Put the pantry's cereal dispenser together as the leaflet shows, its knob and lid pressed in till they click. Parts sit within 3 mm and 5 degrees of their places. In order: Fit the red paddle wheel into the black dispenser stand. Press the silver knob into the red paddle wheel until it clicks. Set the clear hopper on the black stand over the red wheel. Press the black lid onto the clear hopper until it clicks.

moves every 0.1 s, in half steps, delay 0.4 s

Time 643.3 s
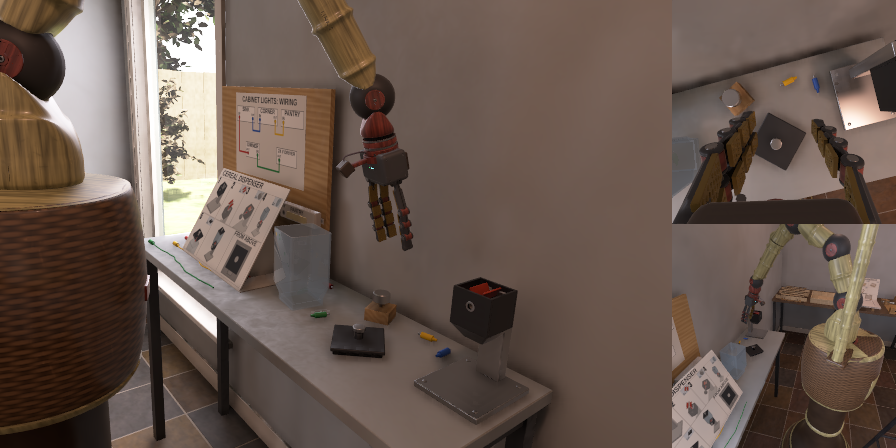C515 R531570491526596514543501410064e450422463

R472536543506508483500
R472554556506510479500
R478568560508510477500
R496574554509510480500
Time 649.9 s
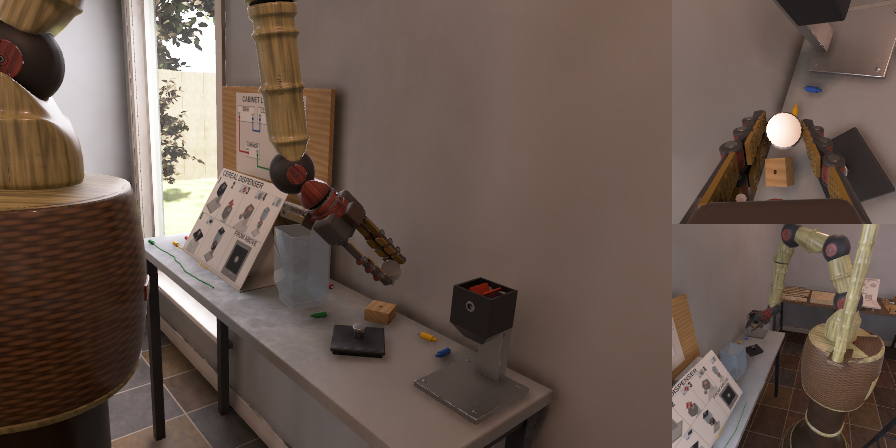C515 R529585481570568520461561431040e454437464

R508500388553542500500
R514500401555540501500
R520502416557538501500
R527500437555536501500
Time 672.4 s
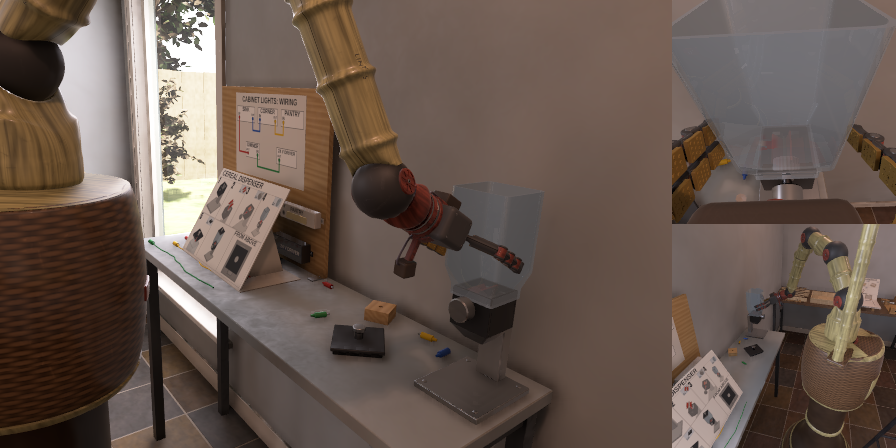C515 R563565447568548555563500422132e465441422

R465472475
R453464464
R450464463
R451464465
R455466467500498500460
R455466467499498502460
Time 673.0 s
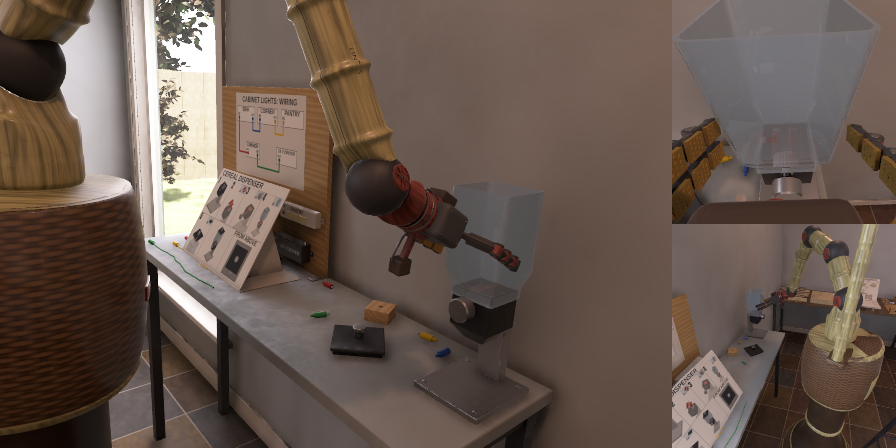C515 R560563444569548555562500422132e463438420

R454466469498500506460
R465476485495502509500
R479496512489504513500
R488524547488504517460
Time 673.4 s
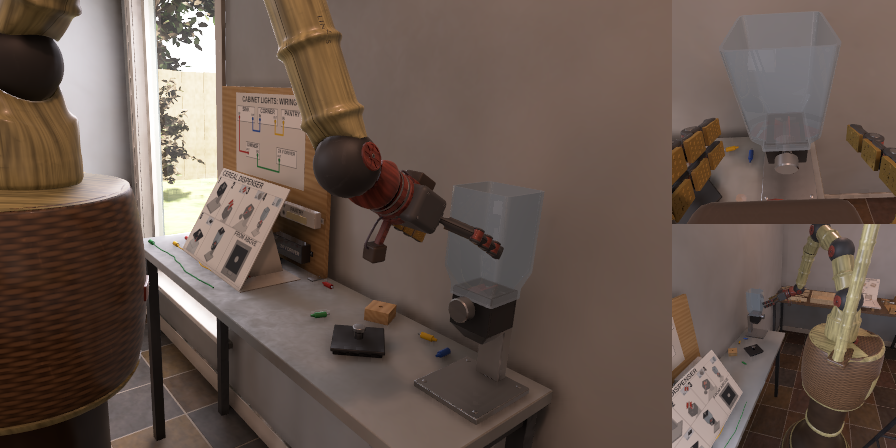C515 R550556436569548555563500422132e455431415

R487544572488504517460
R473558582488504515460
R459558579489504513460
R444558573492504512460
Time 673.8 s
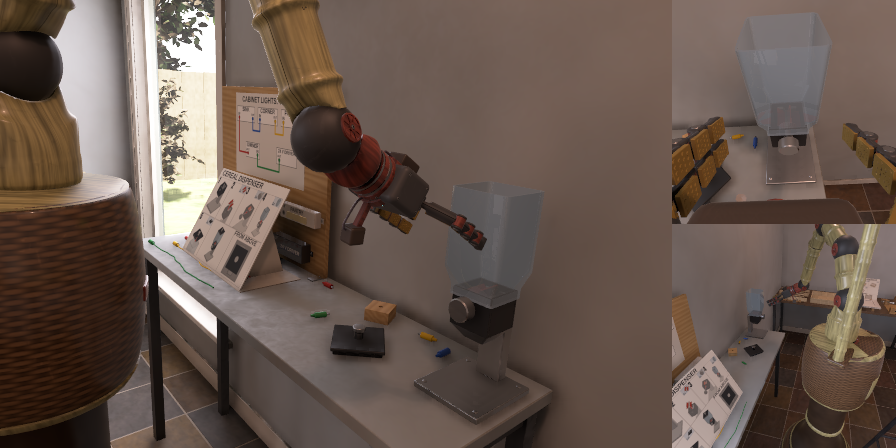C515 R543552433566554552561501421122e449423416

R434558570492504512467
R430560564492502510500
R429558562492502510500
R426560558492502510500
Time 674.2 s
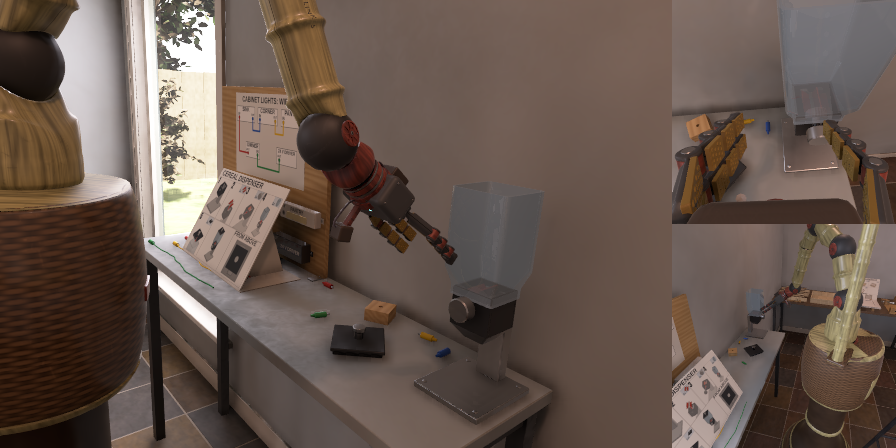C515 R539564449561565545559501419085e452424427

R425560556492502510500
R424564551492502510500
R430568547492504510500
R448574545494504511500
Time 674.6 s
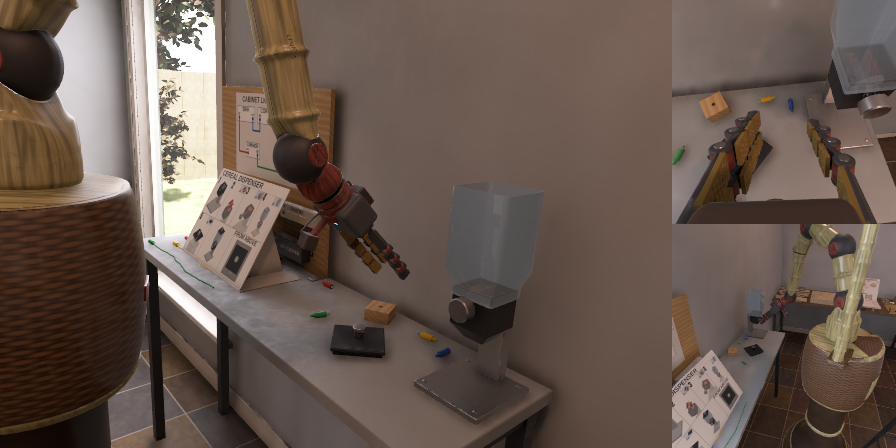C515 R525577463557572539557500418052e453428438

R468576542495502509500
R489564530495500507500
R504544518
R506520506
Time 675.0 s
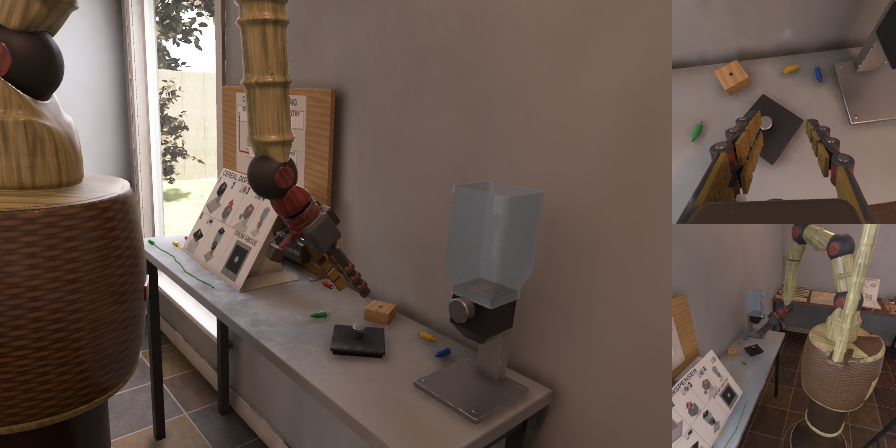C515 R510592475552579533555500416052e455435450

hold
hold
hold
hold
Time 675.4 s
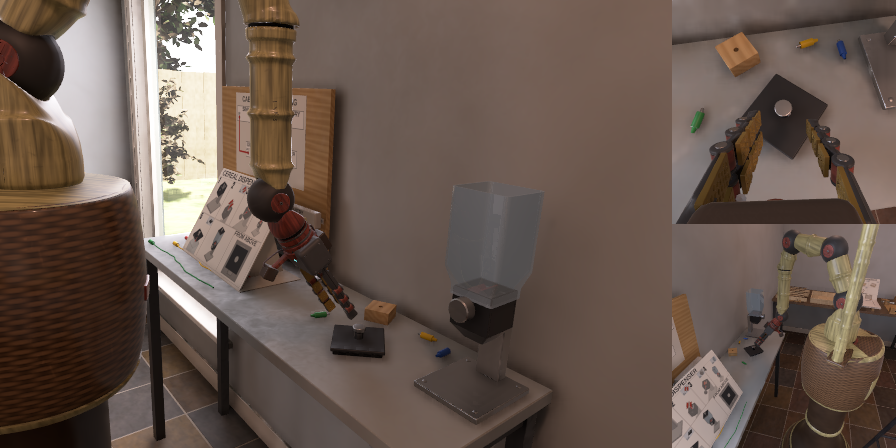C515 R507606482549582530554500416052e460446459

R500498500
R501500498
R501498496
hold
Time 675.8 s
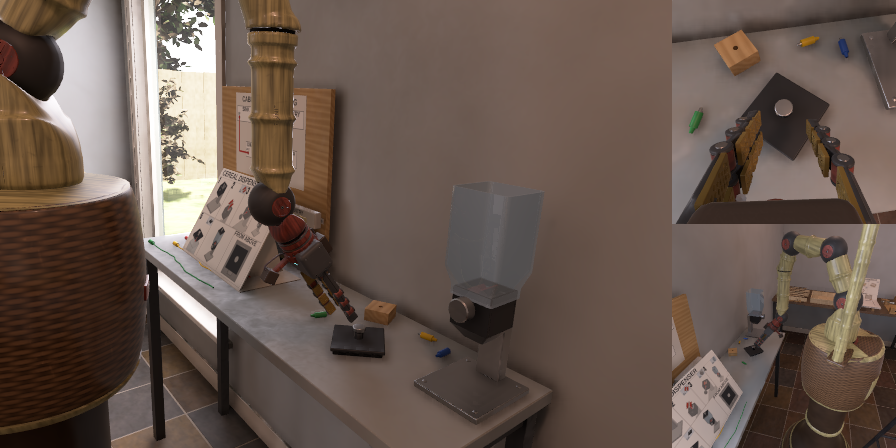C515 R507607482549582531554500416052e460447459

hold
hold
hold
R510512508
